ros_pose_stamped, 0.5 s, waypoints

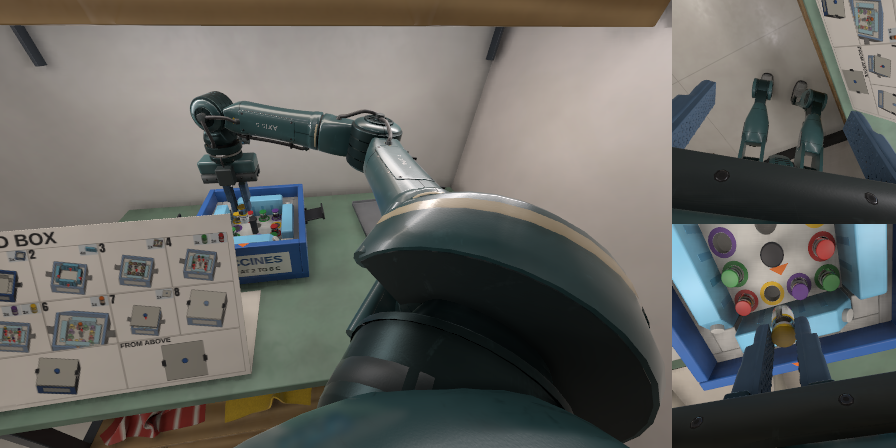R 519 -381 983, -1 -1 -100, -81 -59 1, 19. L 470 103 1190, 0 0 -100, 0 -100 0, 110. Base. Head -59 38. Camera 74 -74 1309, 41 -68 -61, -86 -51 0
right_pose: {position: {x: 0.5195, y: -0.3805, z: 0.9828}, orientation: {x: 0.891, y: -0.455, z: 0.000, w: 0.005}}
right_gripper: {position: 0.0193}
left_pose: {position: {x: 0.4696, y: 0.1032, z: 1.1898}, orientation: {x: -1.000, y: 0.000, z: 0.000, w: 0.000}}
left_gripper: {position: 0.1100}
base: {forward: 0.0000, left: 0.0000, turn_left: 0.000}
head: {pan: -1.031, tilt: 0.660}

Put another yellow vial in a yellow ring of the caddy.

right_pose: {position: {x: 0.5323, y: -0.3701, z: 0.9281}, orientation: {x: 0.885, y: -0.465, z: -0.003, w: 0.012}}
right_gripper: {position: 0.0122}
left_pose: {position: {x: 0.4694, y: 0.1029, z: 1.1894}, orientation: {x: -1.000, y: 0.000, z: 0.000, w: 0.000}}
base: {forward: 0.0000, left: 0.0001, turn_left: 0.000}
